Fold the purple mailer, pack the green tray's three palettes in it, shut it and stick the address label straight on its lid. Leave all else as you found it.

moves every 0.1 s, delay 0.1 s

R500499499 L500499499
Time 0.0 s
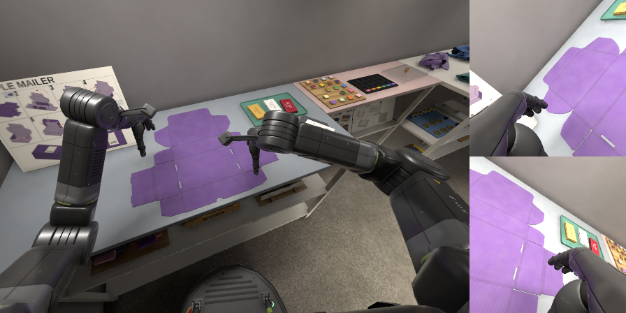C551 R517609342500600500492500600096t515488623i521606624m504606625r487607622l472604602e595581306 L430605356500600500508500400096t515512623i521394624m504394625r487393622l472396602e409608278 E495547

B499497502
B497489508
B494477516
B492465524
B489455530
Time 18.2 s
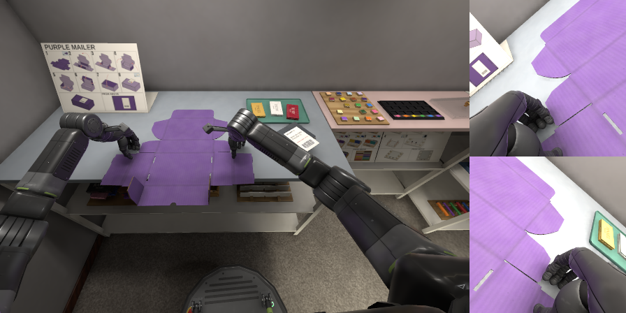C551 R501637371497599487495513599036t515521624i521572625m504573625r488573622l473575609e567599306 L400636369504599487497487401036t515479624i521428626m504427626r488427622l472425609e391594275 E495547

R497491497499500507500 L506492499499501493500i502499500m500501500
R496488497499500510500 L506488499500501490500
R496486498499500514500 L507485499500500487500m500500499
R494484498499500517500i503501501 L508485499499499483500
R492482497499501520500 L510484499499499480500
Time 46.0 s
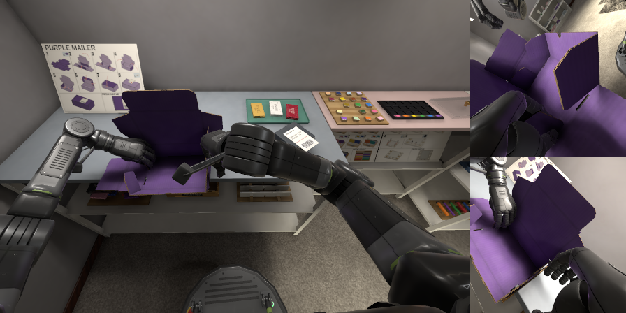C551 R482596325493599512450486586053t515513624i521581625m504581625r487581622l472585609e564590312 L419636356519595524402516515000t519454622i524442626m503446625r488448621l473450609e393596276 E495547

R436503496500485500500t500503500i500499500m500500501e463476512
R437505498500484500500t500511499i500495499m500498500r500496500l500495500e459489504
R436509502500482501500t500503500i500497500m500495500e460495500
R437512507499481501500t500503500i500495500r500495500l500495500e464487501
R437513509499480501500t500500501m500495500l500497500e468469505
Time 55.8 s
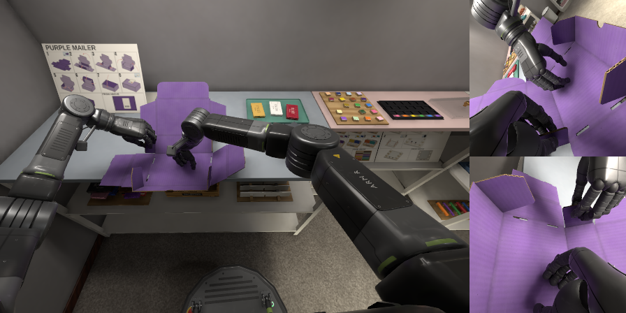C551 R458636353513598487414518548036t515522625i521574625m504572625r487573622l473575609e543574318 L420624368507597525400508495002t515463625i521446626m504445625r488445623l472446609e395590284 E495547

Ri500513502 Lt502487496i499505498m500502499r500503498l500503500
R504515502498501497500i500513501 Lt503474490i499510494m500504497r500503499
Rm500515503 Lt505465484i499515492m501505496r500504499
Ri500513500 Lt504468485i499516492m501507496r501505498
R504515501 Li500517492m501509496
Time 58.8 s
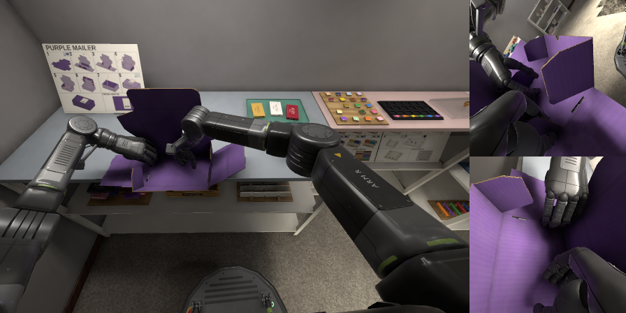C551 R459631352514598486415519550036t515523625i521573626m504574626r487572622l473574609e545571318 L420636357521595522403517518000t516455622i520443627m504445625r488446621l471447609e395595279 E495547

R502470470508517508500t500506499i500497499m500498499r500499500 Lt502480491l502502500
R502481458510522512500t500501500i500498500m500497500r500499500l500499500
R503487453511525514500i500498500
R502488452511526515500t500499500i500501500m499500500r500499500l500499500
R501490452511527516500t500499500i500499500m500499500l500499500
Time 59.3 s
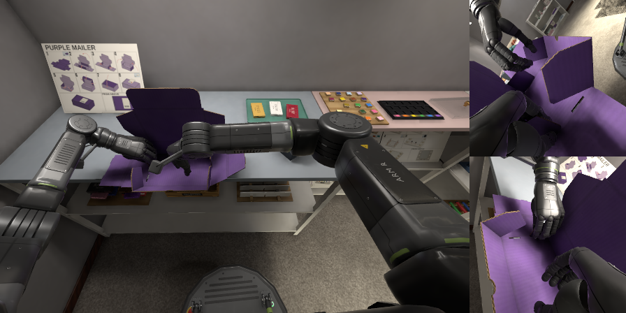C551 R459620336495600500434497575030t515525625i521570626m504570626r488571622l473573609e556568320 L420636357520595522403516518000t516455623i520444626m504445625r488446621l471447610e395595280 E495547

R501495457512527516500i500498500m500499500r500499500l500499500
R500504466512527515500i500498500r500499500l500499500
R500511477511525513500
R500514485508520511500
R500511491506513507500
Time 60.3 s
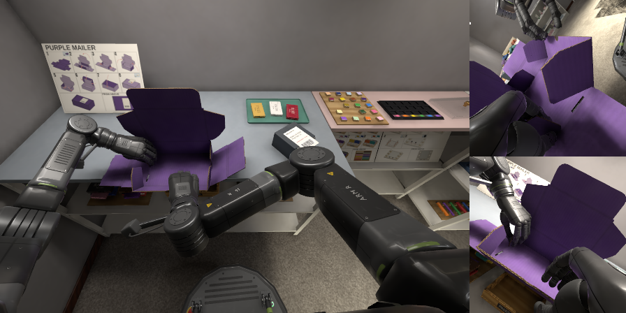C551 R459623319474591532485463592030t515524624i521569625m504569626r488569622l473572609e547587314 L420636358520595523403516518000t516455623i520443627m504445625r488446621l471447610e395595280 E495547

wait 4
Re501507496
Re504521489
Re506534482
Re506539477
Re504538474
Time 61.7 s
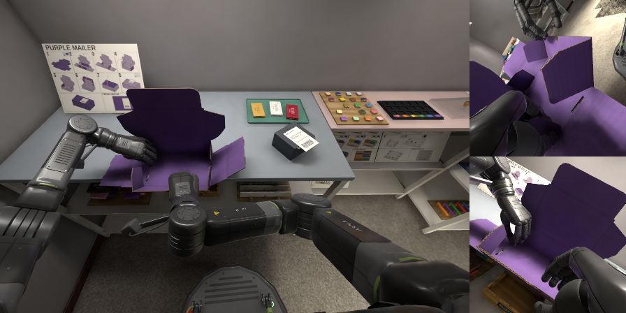C551 R459623319474591532484464592030t515524624i521569625m504569626r488569622l473572609e549615293 L420636358520595523403516518000t516455623i520443627m504445625r488446621l471447610e395595280 E495547

hold
hold
hold
R500507507500501500500
R500513512
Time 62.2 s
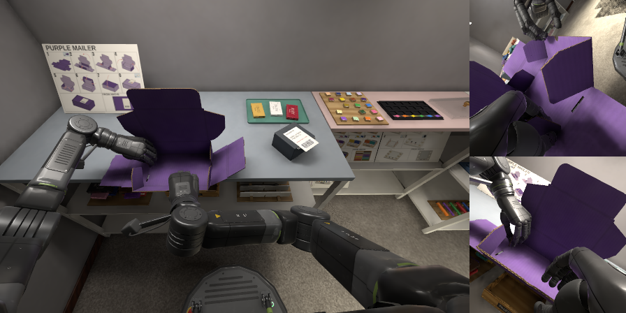C551 R459623319474591532484463592030t515524624i521569625m504569626r488569622l473572609e549617290 L420637358520595523403516518000t516455623i520443627m504445625r488446621l471447610e395595280 E495547

R500517516
R500516515t500503500i500498500m500497500r500497500l500497500
R500511511498500500500t501506499i500497499m500498499
R500504505496500500500t500502500i500498500m500497500r500498500l500498500
R500499501495500501500t500502500m500499500r500497500l500497500
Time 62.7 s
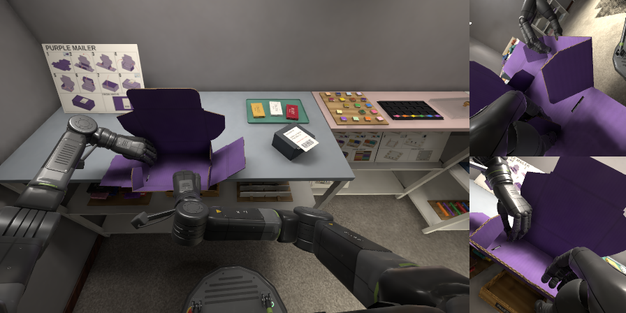C551 R458630325474592530485465593023t515528624i521566625m504567625r488567622l473569609e551617290 L420637358520595523403516518000t516455623i520443627m504445625r488446621l471447610e395595280 E495547

R500498500495500500500t501509498i500496499m500497499r500495500l500495500
R500499500494500500500t500501500i500499500m500498500r500498500l500498500
R500499501494500500500t500503500i500496500m500495500r500495500l500495500
R500500501494500500500t499500501i500498501r500495500l500495500
R500500501495500500500i500497501m500495500
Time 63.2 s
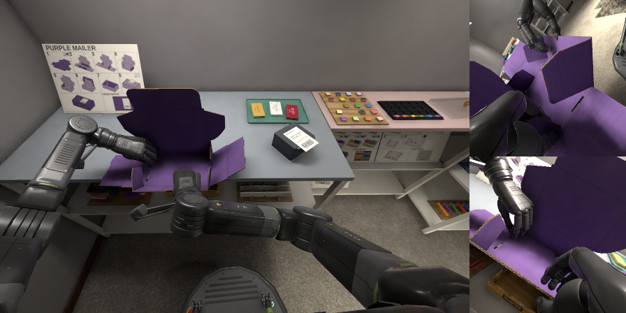C551 R458629324474594523485473595017t515531624i521564625m504563625r488562622l473564609e550617290 L420637358520595523403516518000t516455623i520443627m504445625r488446621l471447610e395595280 E495547

R500499500495500500500t500503500i500496500m500495500r500494500l500495500
R501499500494500500500t500504500i500495500m500495500r500495500l500495500
R501499501494500500500t500504500i500494500m500495500r500495500l500495500
R500500501495500500500t500504500i500495500m500495500r500495500l500494500e499497504
R500500501496500500500t500499500i500494500m500499500r500499499e499497503
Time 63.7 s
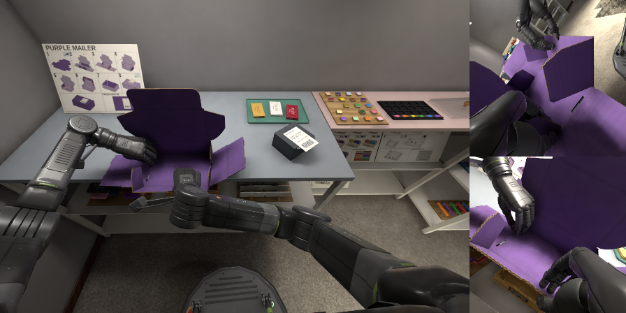C551 R458629324474596514485482597008t515535625i521557626m504557626r487555622l473556609e548617290 L420637358520595523403516518000t516455623i520443627m504445625r488446621l471447610e395595280 E495547

R500500501497500500500t500503499i500494499m500498499r500498499
R500498505493500500500t502517494i499492497m500495497r501496498l500498500
R500496510487500500500t503531487i499487493m501491495
R500494514481500499500t505538481i498483491m501489494r501495498e491488513
R500495515477500499500t504534483i499482491m501488494e494480521
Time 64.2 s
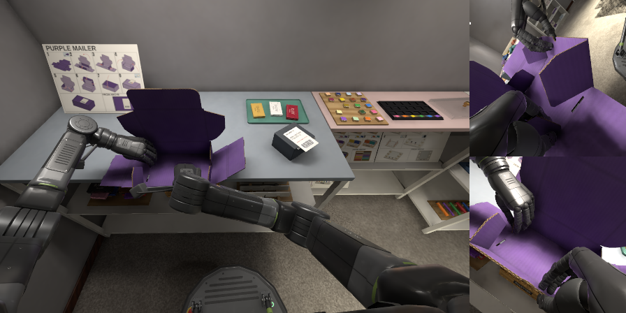C551 R458627326474597499485497599001t516539623i521554625m504557626r488554622l472552609e546614293 L420637358520595523403516518000t516456623i520444627m504445625r488446621l471447610e395595280 E495547

R500497515475500499500t503530485r501494497e498474527
R501498515474500500500i501481491m500487494e500471527
R501500515474500500500e500470525
R501501514474500500500e500471522
R501501513476500499500r500496498e498473519
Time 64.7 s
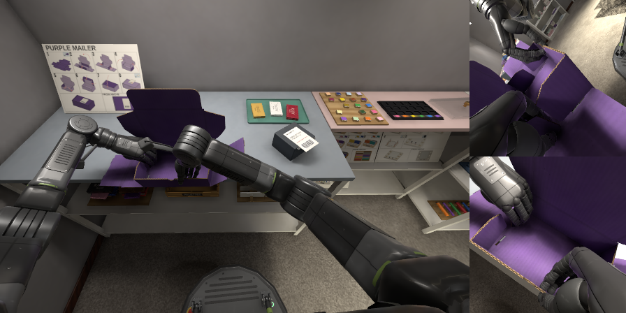C551 R458625332475589461485536592001t515539623i519554625m503556625r488553621l473552609e545600306 L420637358520595522403516518000t516455623i520444627m504445625r488446621l471447610e395595280 E495547

R501501511480500499500e497478514
R501501506487500499500e497487508
R501500502494501500500e499495503
R501500500
hold
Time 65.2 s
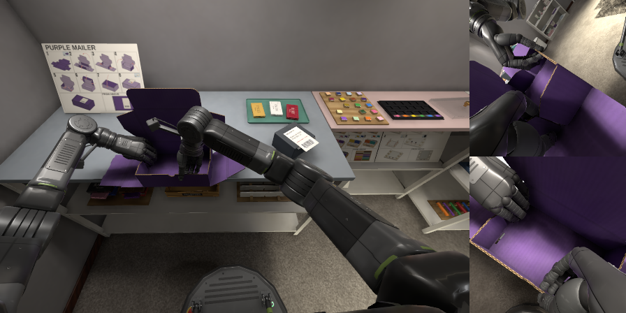C551 R458625334475581447485551585002t515538623i519554625m503557626r487554621l473552609e545594309 L420636357520595522403516518000t516455623i520443627m504445625r488446621l471447610e395595280 E495547

hold
R502500500497500500500t502529486i500483492m502488494 L500515498505500500500t503477489i500519492m500508496l502503499
R502500500496500500500 L500515497512500498500t503477488
Rt502527487i500484493r500497499 L499516496516500498500
R501500500t501527488i498485494 L499516494516500498500t501476488
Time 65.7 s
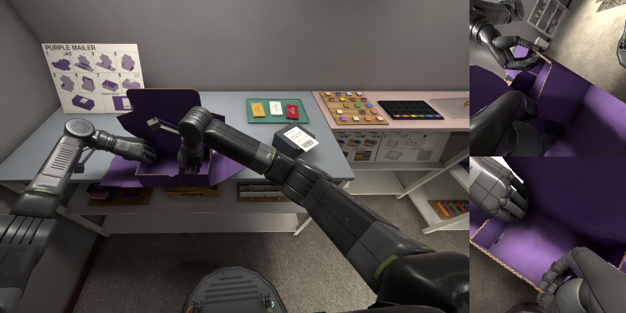C551 R458625334475581447485551585002t516538623i522554625m504556625r488554621l473552609e545594309 L420636358523592533404517520000t518456623i524444627m504446625r488446621l472447610e393596277 E495547

R501500500497500500500t500526488i497486494m500489495 L499517495514500499500
L499517496513500499500
L498517497512500500500
L498517497511499500500
L498517498507499501500
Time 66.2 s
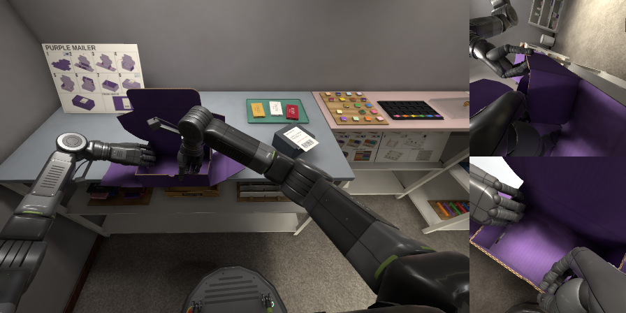C551 R458625334475580446485552584002t516538623i520554625m503557626r487554621l473552609e545594309 L420636357527579554404517524000t518457623i524445626m504446625r488446621l471447610e390603265 E495547

hold
Rt500525489i500485493m501488494
hold
hold
R502500499500500499500t499513495i499493497m501494497r500498499
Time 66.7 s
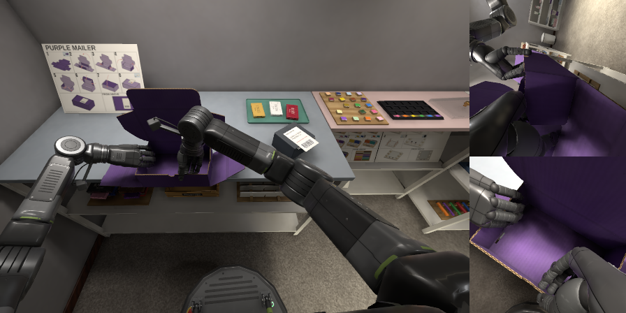C551 R458625334475580446485552584002t516538624i522554625m503557626r487554621l473552609e545594309 L420636357528578556404516524000t518457623i524445626m504446625r488446621l471446610e390604264 E495547

R502499498504500500500t500501500i499500500m500500501r500501500
R502499497507500500500t500499500i499501500m500501500l500501500
R501499497508501500500
R501500497509500500500t500499500i499500500m500502500r500501500l500502500
R500499497510500500500t499500500m500501500l500501500
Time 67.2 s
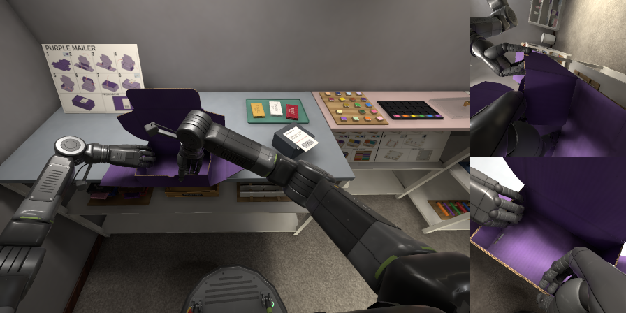C551 R458625333475585455486543589006t516537624i522557626m504558626r487555622l473553609e546595309 L420636357528578556404516524000t518457623i524445626m504446625r488446621l471446610e390604264 E495547

R500495497512500500500t500494500i499506500m500506500r500505500l500506500
R500490497514500500500t499497500i499503499m500503499r500507500
R500484497516500500500t500492500i499508498m500507499r500511500l500511500
R500480498517500500500t499498500i500503499m500501499r500504500
R500480497517500500500t500493500i501507500m500506500r501506500l500510500
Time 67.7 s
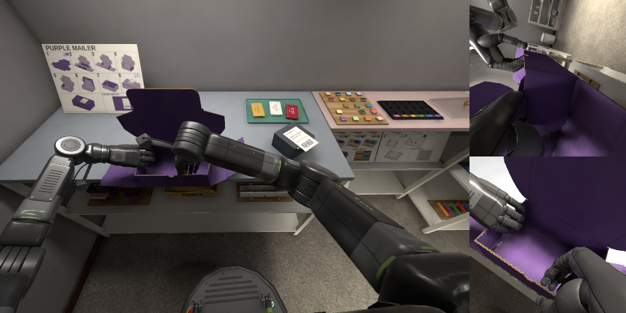C551 R458620332474594476485521597018t516531624i520564625m504564625r487565622l473562610e549595309 L420636357527578556404516524000t518457623i524445626m504446625r488446621l471446610e390604264 E495547

R503483497517499501500t500496500i501503501m500503500r501502500
R508488496517498501500t500491501i500507501m500508501r500508500l500510500e514497503
R514494495517498501500t500497500i500502500m500502500r500503500l500504500e521499501
R517498493517497501500t500493500i500506500m501506500r500507500l500507500e524502499
R518499492517496502500t500498500i500501500m501501500r500501500l500501500e525504497
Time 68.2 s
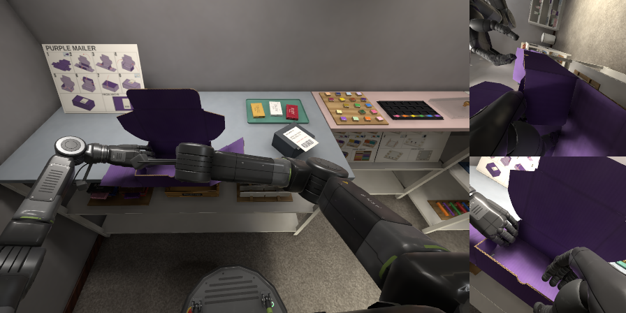C551 R462614331473596504483491598032t515524624i521570625m503571625r487571622l473573610e554594311 L420636357527578556404516524000t518457623i524445626m504446625r488446621l471446610e390604264 E495547

R518499492517496502500t500493500i500507500m500507500r500506500l500506500e524505497
R517498492517497502500t500498500i500502500m500502500r500502500l500502500e523504497
R517498493517497502500t500493500i500507500m500507500r500507500l500507500
R518499493516497501500t500498500i500502500m500502500r500502500l500502500
R521504493515500500500t500493500i500507500m500507500r500507500l500507500
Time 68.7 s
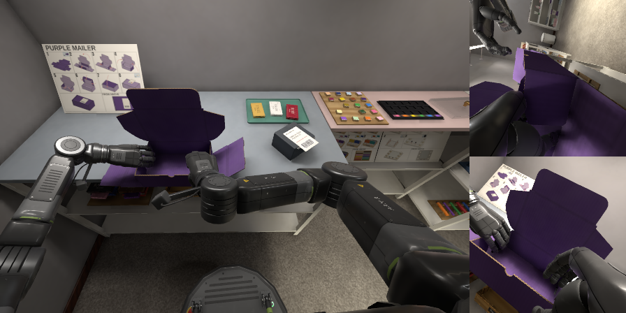C551 R472612327469589533478460589047t515516624i521578625m504578626r487579622l473581610e568596309 L420636357527578556404516524000t518457623i524445626m504446625r488446621l471446610e390604264 E495547

R523508492513503499500t500498500i500502500m500501500r500502500l500501499
R525512491511507498500t500493500i500507500m500506500r500507500l500506499e512510491
R528515491510510497500t500498500i500501500m500501500r500501500l500501500e509510490
R529516492510511496500t500493500i500506500m500507500r500506500l500507500
R529516493510511496500t500498500i500501500m500502500r500501500l500501500
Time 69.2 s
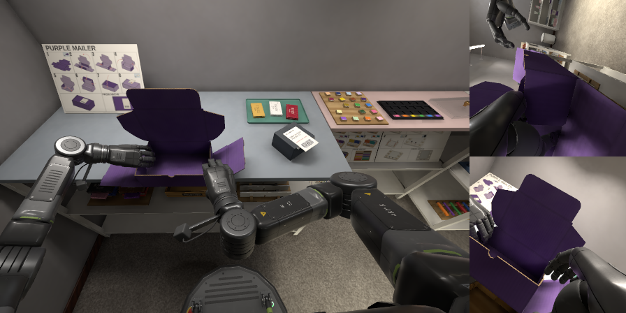C551 R485618323477581553486443581058t515510624i521583625m504583626r487584622l473587609e574601304 L420636357527578556404516524000t518457623i524445626m504446625r488446621l471446610e390604264 E495547

R528517492510511496500t500493500i500507500m500507500r500507500l500505499e509522480
R528517492510512497500t500498500i500502500m500501500r500502500l500501500e511528471
R529518492509512497500t500493500i500507500m500507500r500507500l499507498e514531464
R528516493509511497500t500498500i500502500m500502500r500502500l499503499e515528463
R526516494509510496500t500493500i500507500m500507500r500507500l500506498e514523465
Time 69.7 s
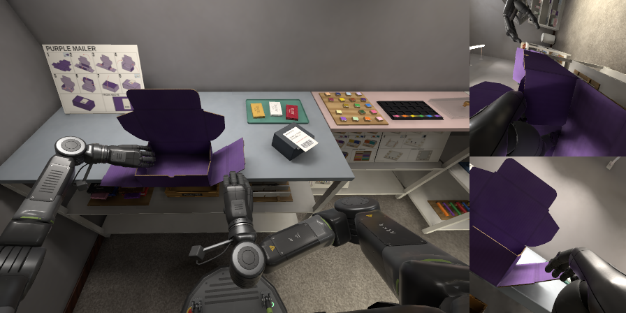C551 R501625319493572569497431572073t515503624i521591626m504591626r487591622l472592608e580613290 L420636358527578556404516524000t518457623i524445626m504446625r488446621l471446610e390604265 E495547

R521513495508508497500t500494500i500505500m500505500r500505500l500505498e511517471
R513508497505505498500t500495500e507510482
Re502504492
hold
hold
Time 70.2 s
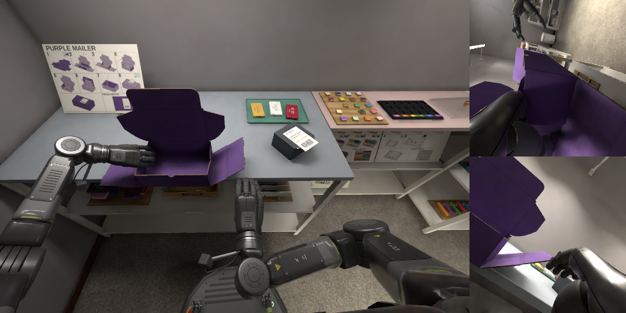C551 R507628317500566575501425566084t515497624i521596626m504596626r487596622l472597606e584618282 L420636358527578556404516524000t518457623i524445626m504446625r488446621l471446610e390604265 E495547

hold
Rm500501500
hold
R498501503
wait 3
R502503502500499500500t500498500i500503500m500503500r500503500l500502499
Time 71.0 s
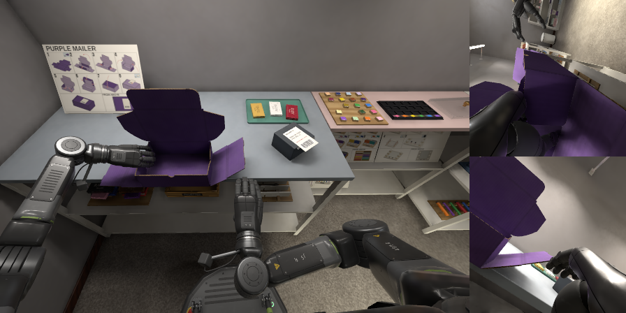C551 R506628317500567575500425567084t515497624i521596626m504596626r487596622l472597606e583618282 L420636358527578556404516524000t518457623i524445626m504446625r488446621l471446610e390604265 E495547

R505507504500497500500t500497500r500504500l500503499e513499493
R508510505501496500500t500495500i500505500m500505500r500505500l500504498
R509511506502495500500t500497500i500502500m500502500
R509511506502495500500t500496499i500504499m500505499r500505500l500504498
R509512506501494500500
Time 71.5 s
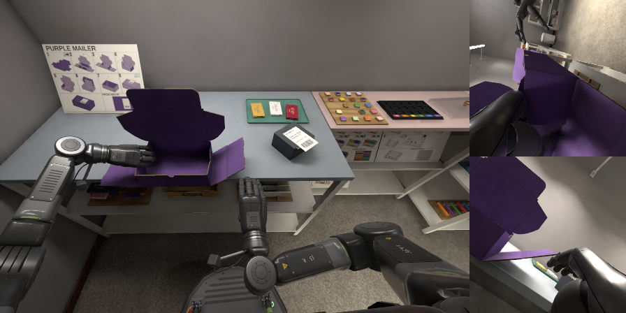C551 R510633319495565576496424565094t515492624i521601625m504601626r487602622l472601604e591615280 L420636358527578556404516524000t518457623i524445626m504446625r488446621l471446610e390604265 E495547

R508510508501495500500t500497499i500504499m500504500r500504500
R506508512501496500500
R503505517
R499501519i500499500m500499500r500499500 L498517500500500501500
R492495516498499500500
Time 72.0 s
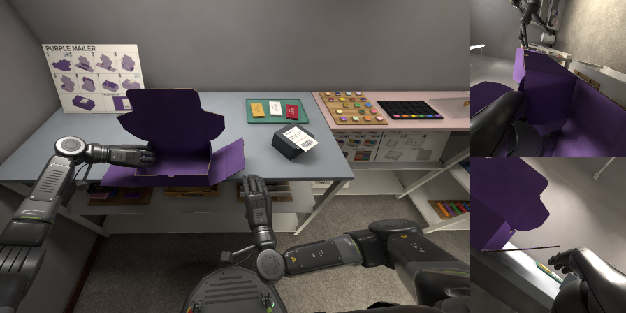C551 R513636325491564576493423563096t515489623i521605625m504605625r487606622l472603603e596611281 L420636358528578556404516524000t518457623i524445626m504446625r488446621l471446610e390604265 E495547

R486488512497498499500t500502501i500498501m500498500r500497500l500499501e492496513
R483480506492496498500m500498500e493493516
R483474502488494498500t500503501i500497501m500497500l500498501e495489517
R482470500484493497500t500505501i500496501m501500500r500498500e495487519
R482472501483492496500t500510502i500495501m500499500r500496500l500498501e491487521
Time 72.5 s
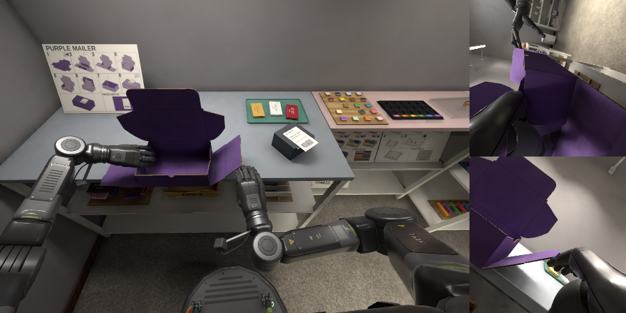C551 R505627327487575565486433573094t515492624i521600626m504602625r487603622l473601604e594608288 L420636358528578556404516524000t518457623i524445626m504446625r488446621l471446610e390604265 E495547

R480473502483492496500t501519503i500491502m500497501e487487523
R480476503483493496500t501519502i500491501m500495500r500496500l500497502e483487524
R477477504483493495500t501523500i499489501m500493500e478485526
R476480505483492494500m500495500r500497500l500497502e475485526
R475483507484492494500t500513498i500494500m500495500r500496500l500497501e474485525
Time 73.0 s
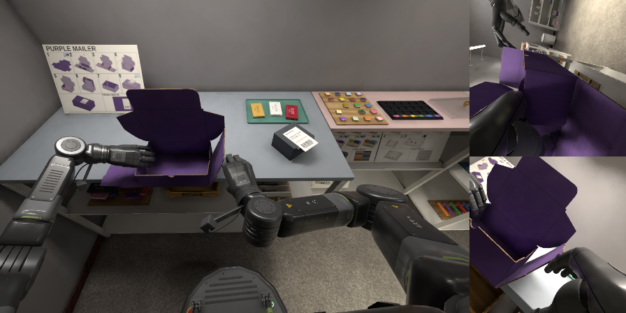C551 R495615327487591540471458586056t516520626i520586628m504596626r487597622l473597606e584601300 L420636358528578556404517524000t518457623i524445626m504446625r488446621l471446610e390604265 E495547

R475487508485493495500t500509497i500492498m500489499r500496500l500497501e475485522
R477489509487493495500t499483499i501505498m500493500r500492500l500493503e477486518
R481492508489494496500t499475499i501514497m500501500r500499500l500498501
R488496506493496497500i501518498
R495499503497499499500i501514498l500502499
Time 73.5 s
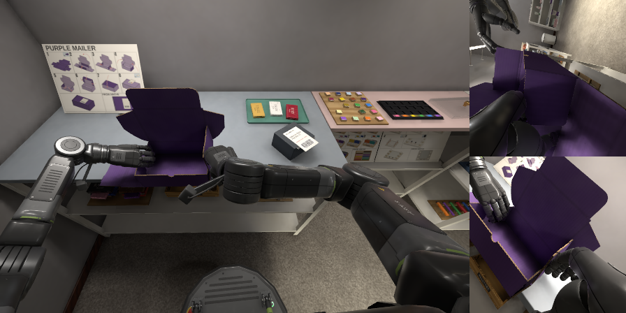C551 R486610329491598520460479589071t515505625i520590625m504591626r487592622l473592608e574595308 L420636357528578556404517524000t518457623i524445626m504446625r488446621l471447610e390604265 E495547

R498500502i502510498
Rl499503499
Ri502505499
Ri502503500
R497501505499495500500t500501501i502500501m500498500r500498500l499500500
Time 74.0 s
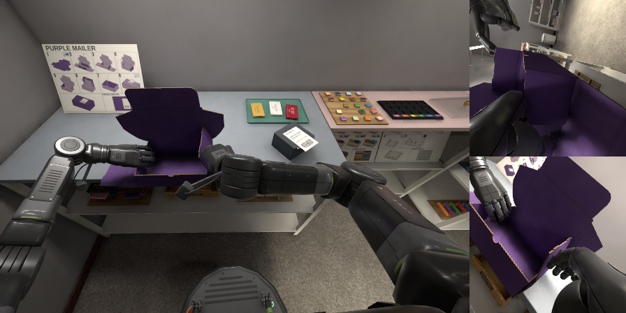C551 R486610329492598519460479589079t515501624i521597624m504593625r487593622l472594607e574595308 L420636357528578556404517524000t518457623i524445626m504446625r488446621l471447610e390604265 E495547

R495501512497486498500t500501500i502499501l500499500
R494502517496479497500t500502500i501496501m500500499r500497500l500498501
R494502520496476497500t501510500i500494501m500499500
R494503519496475498500t501517500i499490501m500497500r500497500l500498501
R494505520497475499500t501527498i500486500m500492500
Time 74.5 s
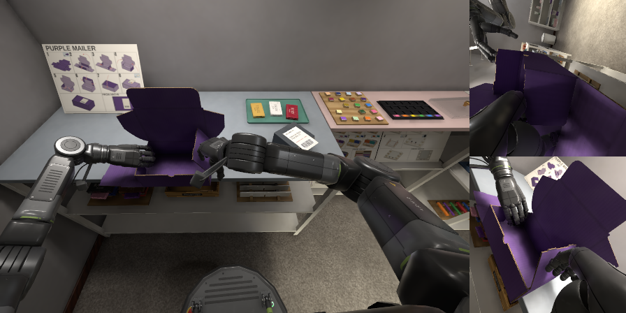C551 R484610334491599512436485575068t515506625i521588626m504591625r487591622l472592608e579591309 L420636358528578556404516524000t518457623i524445626m504446625r488446621l471447610e390604265 E495547

R494507520499475500500t501519498m500492499r500497500l500497501
R494509521500475501500t499490500i501506499m500498500
R495510521500476502500t499483501m500500501r500497500l500497500
R495511522501476502500i501516500m500501501l500498500
R494511520501476504500t500496500i501511500m500498500r500497500l500497500
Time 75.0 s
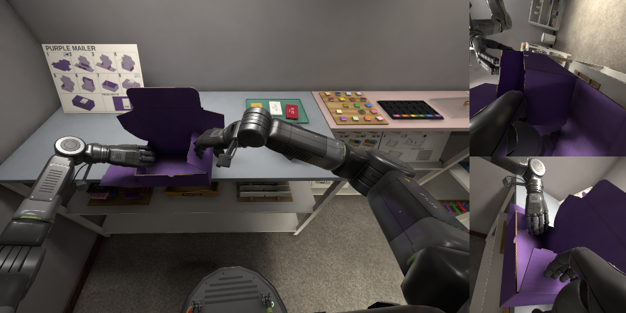C551 R481613344485599506409484539057t515511624i521581625m504585626r487586622l473587609e583585310 L419636357528578557404516524000t518457623i524445626m504446625r488446621l471447610e390604265 E495547

R493511518502478508500
R494512516502480512500t500502500i500500501m500499500r500496500l500497500
R495513514503482514500t500507500i500495501m500499500 L499517500498500502500
R496512511502486512500t501513499i499491500m500498500 L499517500497500501500
R497508506501493507500t501520497i499488499m500495499 L499517500496500501500
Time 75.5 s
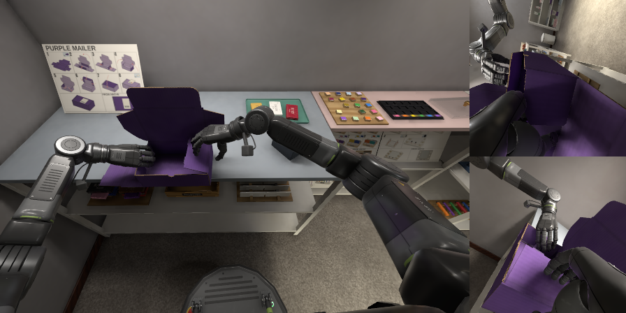C551 R478617351465594503407465507051t515516624i522581626m504583625r487582622l473584609e581591308 L420636357528579555404517524000t518457623i524445626m504446625r488447621l471447610e390603265 E495547

Rt500496500i499500500m500498500 L499517500496499501500
hold
Ri500506500
R499504501
Ri500505500
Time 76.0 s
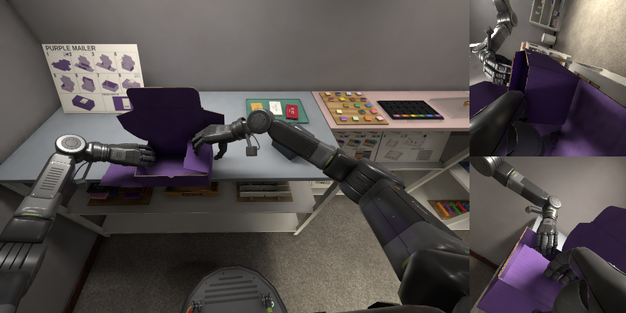C551 R478618351463593502407463505052t515513624i521580625m504581625r487582622l473584609e580592308 L420636358527580554404517523000t518457623i524445626m504446625r488447621l471447610e390603266 E495547

hold
Ri500500501m500501500
R500505500i500498500
R500511501
R500517501i500497500
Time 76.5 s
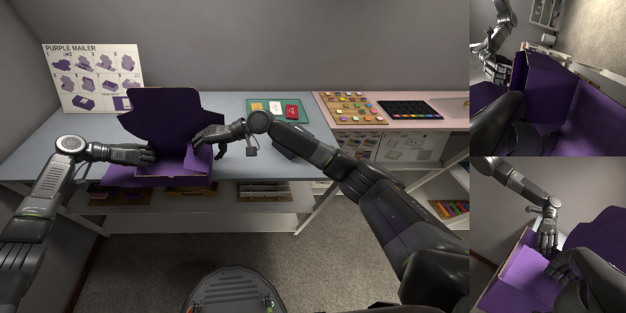C551 R478619351463593503407463505055t515512624i521583625m504582625r487582622l473584609e580592308 L420636358527580554404517523000t518457623i524445626m504446625r488447621l471447610e390603266 E495547

R500515501m499500501
R500509501
R499505501m499498501
hold
Rm500497500
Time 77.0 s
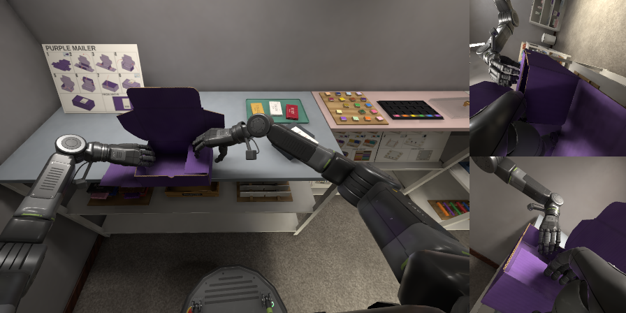C551 R478622352462593503407462505055t515512624i521581626m504583626r487582622l473584609e580594307 L420636358527580554404517523000t518457623i524445626m504446625r488447621l471447610e390603266 E495547

R500504501
R499504501499499498500t500501500m500499500r500498500l500497500
R498505502499497498500t500508499i500496499m500497499
R496506502500496498500t501516498i500492499m500495499r500495500l500495500
R495507502500496498500t502525495i500487498m500492499
R495508502499496497500i500488498m500493499r500494500l500495500
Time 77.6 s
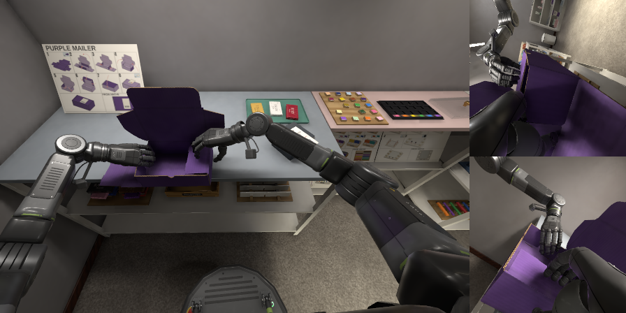C551 R477622352463593502407463502041t516522623i521577625m504579624r487578622l473580609e578594308 L420636358527580554404517523000t518457623i524445626m504446625r488447621l471447610e390603266 E495547

R495509503499495495500t500507499i500493499m500497500e489494506
R493513502500495491500t499500500i500499500m500500501e485490509
R492519502500494487500t498495502i500502501m500503501e480488511
R492523501500495483500t498497501m500502501
R494522501501496481500i500502501m500501500
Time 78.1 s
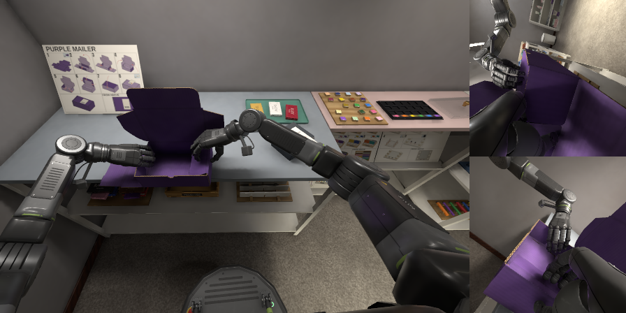C551 R476627353475597499403475494039t516522624i521575625m504577625r487574622l473576609e570589312 L419636358527580554404517523000t518457623i524445626m504446625r488447621l471447610e390603266 E495547

R497518500501498480500t500506499i500496500m500497500r500496500l500496500
R499513499501499481500t500508499
R500507500501500484500m500496500r500497500
R500503500t501508499i500495500m500497500r500498500l500498500
R501502501t501509498i500494499m500496499r500498500l500498500
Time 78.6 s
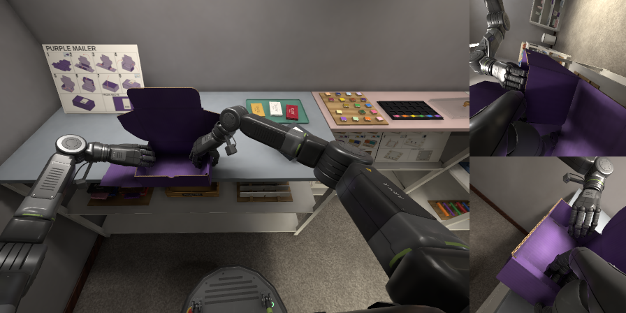C551 R476633352502600500400502492035t515524623i521574625m504575625r487570622l473572609e563583316 L420636358528580554404517523000t518457623i524445626m504446625r488447621l471447610e390603266 E495547

R502501501t502510498i500494499r500497500l500498500
R502500501t502511498i500493499m500496500l500497500
Rt502510498i500493499m500497500r500498500
R501500501t502511498i500492499m500497500r500498500
R501500501t502512497i500492498m500496499r500497500l500497500
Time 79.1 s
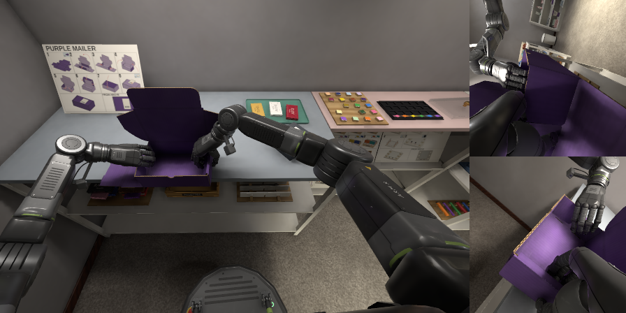C551 R477633352505600500400505492024t515530623i521569625m504569625r487567622l473569609e563583316 L420636358528580554404517523000t518457623i524445626m504446625r488447621l471447610e390603266 E495547

R501500501t502514496i499492498m500496499
R500499501t502514496i499492498m500496499r500497500l500497500
R500499500t502514496i499492499m500497500l500498500
Rt502515495i500492498m500497499r500498500l500498500
Rt502516494i500492498m500497499r500497500l500497500
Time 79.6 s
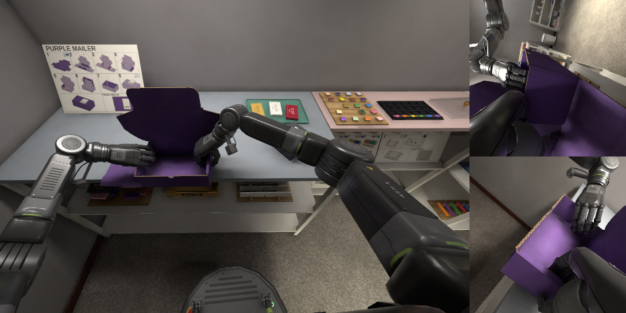C551 R479633352505600500400505492012t515536622i520562624m504564624r487563622l473565609e564583316 L420636357528580554404517523000t518457623i524445626m504446625r488447621l471447610e390603266 E495547

Rt503517494i500492498m500496500r500497500
Rt503517493i500492498m500497500
Rt503518493i500493498m500497500r500498500l500498500
Rt503520492i500492498m500497500r500497500l499497500
Rt503521491i500491497m500497499
